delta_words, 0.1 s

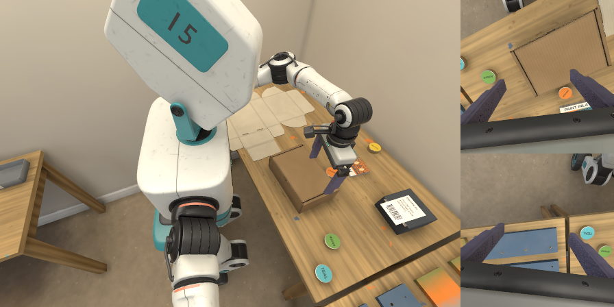R 236 603 -92, 0 100 0, -10 0 100, 128. L 265 610 370, 0 100 0, -10 0 100, 128. Base. Camera 794, -4 80 60, 100 6 0

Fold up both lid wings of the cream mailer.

R left 1 tipaway 0 L left 1 tipaway 0 B507500570
